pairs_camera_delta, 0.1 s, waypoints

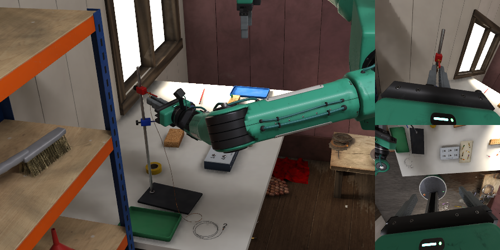R 188 -308 1720, 7 87 48, 20 -48 85, 110. L -113 -79 1734, -71 -38 60, 71 -38 60, 7. Camera 1890, -6 -87 -48

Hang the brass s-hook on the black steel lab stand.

R: position x=+0 y=+0 z=+0 rotation rx=+0.0 ry=+0.0 rz=+0.0 | L: position x=+0 y=+0 z=+0 rotation rx=-0.1 ry=+0.7 rz=-0.3 grip=+1
